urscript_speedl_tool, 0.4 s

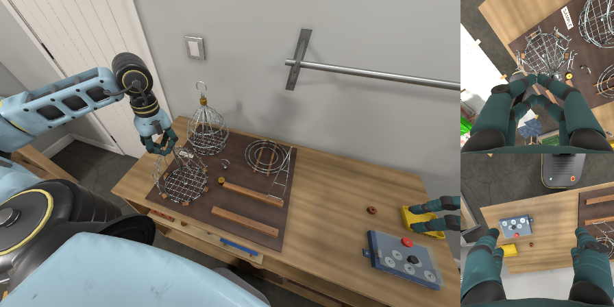R 404 315 76, 0 100 0, -87 0 50, 112, tips 19 -66 131, 19 66 131, -19 66 131, -19 -66 131. L -204 382 343, -2 100 -1, 78 2 63, 0, tips 19 6 131, 19 -7 131, -19 -5 130, -19 6 130. Base. Head 30 50. Camera 663, 0 77 64, 100 0 0

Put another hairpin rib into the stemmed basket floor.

speedl(in_tool([0.000, 0.000, 0.000, 0.00, 0.00, 0.00]), a=5) # right
rq_move(0) # right
set_thumb([0.000, 0.000, 0.000]) # right
set_index([0.000, 0.000, 0.000]) # right
set_middle([0.000, 0.000, 0.000]) # right
set_ring([0.000, 0.000, 0.000]) # right
speedl(in_tool([0.000, 0.000, 0.000, 0.00, 0.00, 0.00]), a=5) # left
rq_move(225) # left
set_thumb([0.000, 0.029, 0.004]) # left
set_index([0.000, -0.037, 0.005]) # left
set_middle([0.000, -0.033, 0.006]) # left
set_ring([0.000, 0.029, 0.006]) # left
set_base([0.000, 0.000, 0.000])
set_head([0.00, 0.00])
